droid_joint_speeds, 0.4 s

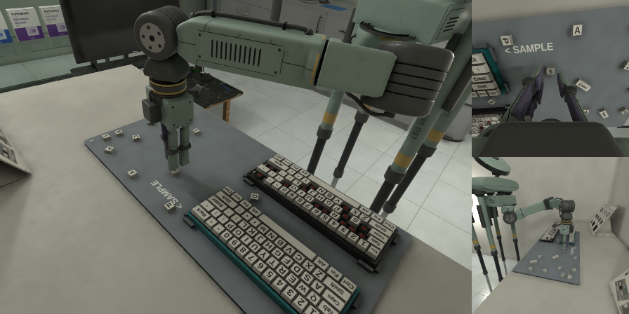R joints -38 108 89 94 -108 -90 -59, 745 -97 61, 0 0 -100, 5 -100 0, 26. Torso joints 618. Camera 949 334 440, -51 -59 -62, -79 60 8

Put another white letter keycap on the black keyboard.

[0.00, -0.06, 0.04, 0.03, 0.06, 0.05, -0.02, 0.78, 0.000]
